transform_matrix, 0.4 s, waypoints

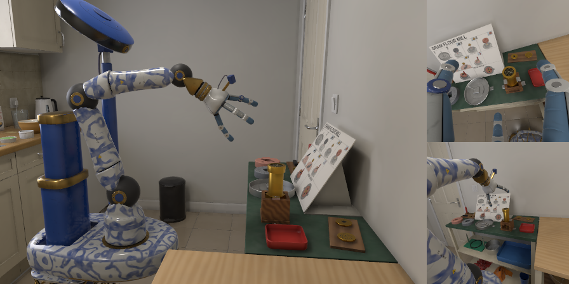R 458 85 324, 80 17 -58, -30 -72 -63, 142, tips 0 -82 147, 71 41 147, -71 41 147. Base. Camera 582 -975 468, -21 96 -20, 98 21 0
matrix: 0.524 -0.298 0.798 0.458 -0.674 -0.718 0.173 0.085 0.522 -0.628 -0.577 0.324; gripper: 0.142; thumb: 0.000 -0.082 0.147; index: 0.071 0.041 0.147; middle: -0.071 0.041 0.147
base: 0.000 0.000 0.000

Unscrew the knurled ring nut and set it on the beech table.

matrix: 0.524 -0.298 0.798 0.459 -0.673 -0.719 0.174 0.086 0.522 -0.628 -0.578 0.324
base: 0.072 0.072 -0.158
